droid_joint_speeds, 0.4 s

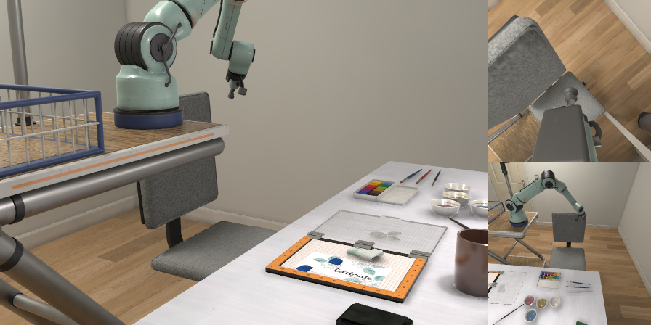R joints 11 54 38 98 -28 9 -29, 923 127 964, 35 47 -81, 87 -48 10, 40. Camera -768 -982 1193, 83 51 -23, 53 -85 0

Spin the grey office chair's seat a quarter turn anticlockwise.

done
